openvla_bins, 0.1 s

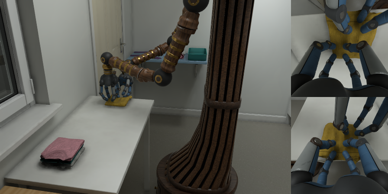R -178 -16 1844, -16 84 -52, -62 33 72, 38, tips 0 -29 179, 28 0 179, 0 28 179, -29 0 179. L -242 4 1768, 3 90 44, 86 -24 45, 37, tips 0 28 179, 29 0 179, 0 -29 179, -29 0 179. Base. Camera 1521, -1 -92 -38

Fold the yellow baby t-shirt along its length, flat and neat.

128 128 128 128 128 128 64 128 128 128 128 128 128 128 128 128 128 128 128 128 133 130 127 128 128 49 128 128 128 128 128 128 128 128 128 128 128 128 128 128 128
